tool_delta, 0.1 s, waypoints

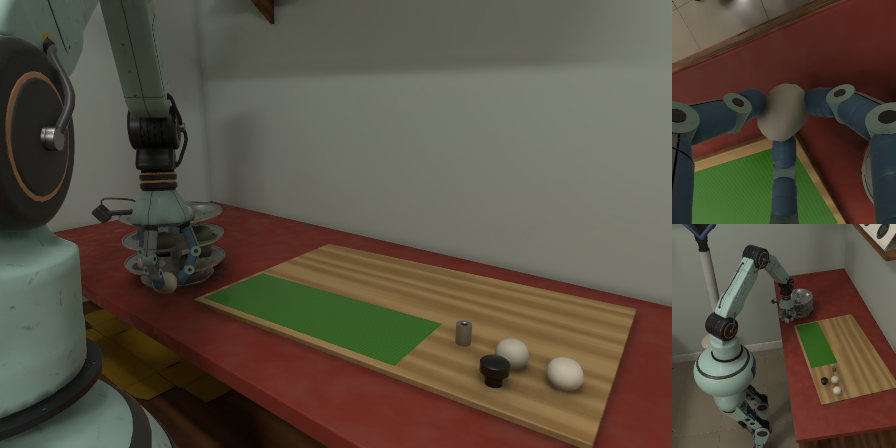R -295 302 784, 1 99 -15, 7 15 99, 30, tips 0 -22 146, 20 12 146, -21 12 146. Base. Camera 362, 0 26 97, 100 1 0

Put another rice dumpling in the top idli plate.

R476503499492495513485t500508497i489493495m512493495 B500499500
